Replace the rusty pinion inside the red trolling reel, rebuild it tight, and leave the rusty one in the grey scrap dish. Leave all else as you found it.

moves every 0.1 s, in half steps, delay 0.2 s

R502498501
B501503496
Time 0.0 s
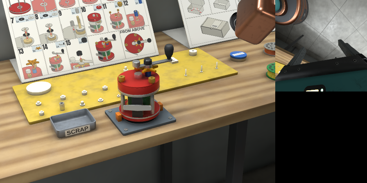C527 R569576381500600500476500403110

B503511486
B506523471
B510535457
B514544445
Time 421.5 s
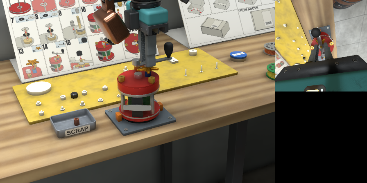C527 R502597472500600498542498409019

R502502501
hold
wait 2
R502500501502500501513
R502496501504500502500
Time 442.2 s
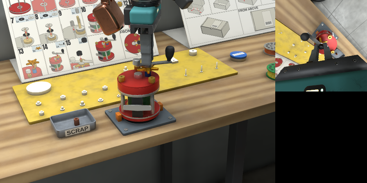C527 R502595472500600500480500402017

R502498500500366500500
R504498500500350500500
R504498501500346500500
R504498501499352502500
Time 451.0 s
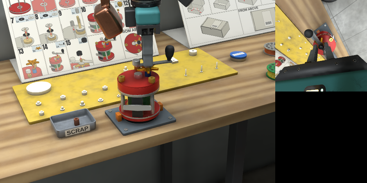C527 R502595472500600500536500407024

R503498499500390500500
R503498500500442500489
R503498500500518500500
R503498501500582500500
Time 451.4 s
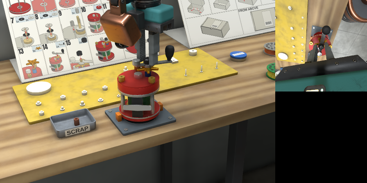C527 R502595472500600500585500447018

R503498501500628500500
R503498500500648500500
R503498500500654500500
R503498499500648500500
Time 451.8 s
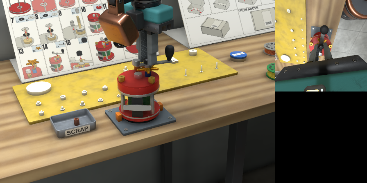C527 R502595472500600500557500418017

R502498501500610500500
R502498500500558500510
R502498500500482500507
R502496500500418500500
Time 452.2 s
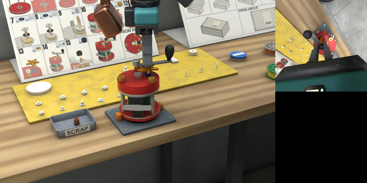C527 R502595472500600500488500401017

R504496499500374502500
R504496500500352502500
R504498501500346500500
R502498501500352500500
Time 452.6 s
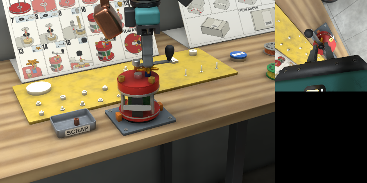C527 R502595472500600500536500407024

R502498501500390500500
R501498499500442500488
R503496500500518500500
R502498499500582500500
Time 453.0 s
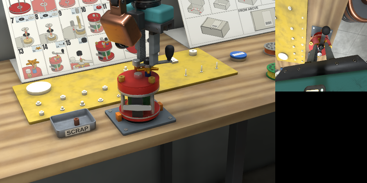C527 R502595472500600500583500445024

R502498499500626500500
R502498499500648500500
R503498500500654500500
R502498501499648502500
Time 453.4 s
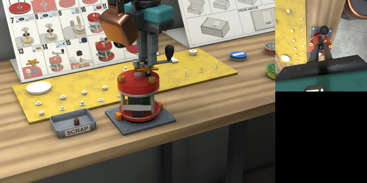C527 R502595472500600500548500412017

R502498501499610502500
R502498500500558502510
R502498500500482500507
R502496500500418500500
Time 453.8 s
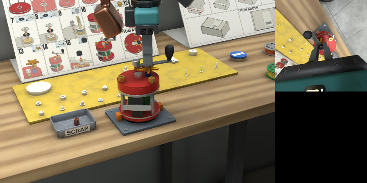C527 R502596472500600500488500401017

R502496500500374500500
R502496500500352500500
R502498500500346500500
R503498499500350500500
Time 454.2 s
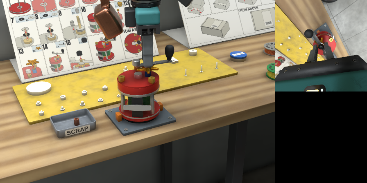C527 R502595472500600500536500407024

R503498499500390500500
R503496500500442500488
R503496500500518500500
R503498501500582500500
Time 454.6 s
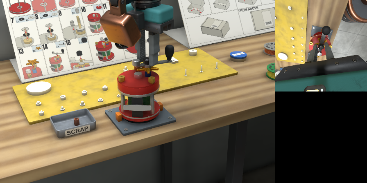C527 R502596472500600500583500445024

R503498501500628500500
R503498500500648500500
R503498500499654502500
R503498499499648502500
